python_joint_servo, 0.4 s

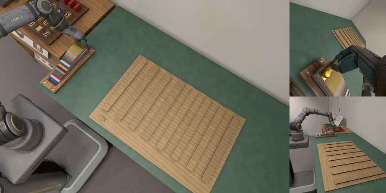R joints -62 51 -64 80 9 70 86, 531 85 947, 0 1 -100, 21 -98 -1, 9, tips 13 28 105, 18 49 105, 3 50 105. Torso joints 511. Base. Camera 246 -458 1702, 30 17 -94, 58 -82 4
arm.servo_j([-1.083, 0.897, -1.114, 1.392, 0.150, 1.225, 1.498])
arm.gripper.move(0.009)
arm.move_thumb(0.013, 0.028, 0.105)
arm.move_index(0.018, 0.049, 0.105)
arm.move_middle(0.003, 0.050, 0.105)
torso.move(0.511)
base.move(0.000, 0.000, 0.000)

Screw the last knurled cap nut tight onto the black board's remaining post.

arm.servo_j([-0.784, 1.115, -1.081, 0.899, 0.336, 1.791, 1.979])
arm.gripper.move(0.000)
arm.move_thumb(0.015, 0.039, 0.101)
arm.move_index(0.017, 0.041, 0.103)
arm.move_middle(0.003, 0.047, 0.103)
